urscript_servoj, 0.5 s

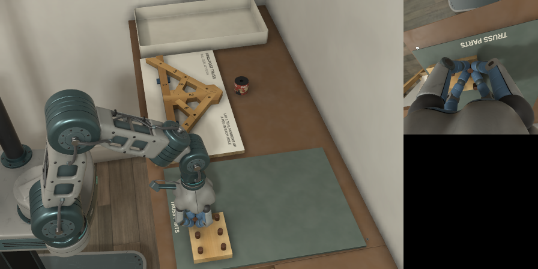R joints 57 -72 12 122 0 46 -25, 459 -58 49, 0 -1 -100, 77 63 0, 12, tips 0 -16 158, 14 0 158, 0 15 158, -16 0 158. Torso joints 584. Base. Camera 472 -750 1115, 1 68 -73, 100 -3 -2
servoj([0.9977, -1.2627, 0.2087, 2.1350, 0.0086, 0.7964, -0.4284])
rq_move(237)
set_thumb([0.000, -0.016, 0.158])
set_index([0.014, 0.000, 0.158])
set_middle([0.000, 0.015, 0.158])
set_ring([-0.016, 0.000, 0.158])
set_torso([0.584])
set_base([0.000, 0.000, 0.0000])

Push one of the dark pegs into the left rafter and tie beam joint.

servoj([0.9976, -1.2624, 0.2073, 2.1346, 0.0087, 0.7985, -0.4286])
rq_move(255)
set_thumb([0.000, 0.006, 0.145])
set_index([-0.018, 0.000, 0.136])
set_middle([0.000, -0.018, 0.135])
set_ring([0.016, 0.000, 0.136])
set_base([0.000, 0.000, -0.0001])
